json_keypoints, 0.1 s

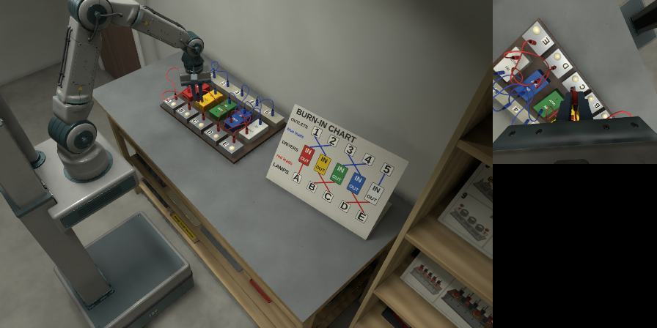R 519 -38 195, -2 -3 -100, -86 51 0, 11. Base. Camera -138 -1042 1164, 44 49 -75, 74 -67 -1
{"arm": {"points": [520.8, -33.5, 315.1, 531.9, -45.5, 195.2, 505.3, -29.8, 195.1]}, "base": [0.0, 0.0, 0.000]}

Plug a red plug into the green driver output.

{"arm": {"points": [549.8, -45.9, 322.9, 570.7, -34.3, 204.9, 554.5, -22.6, 204.9]}}
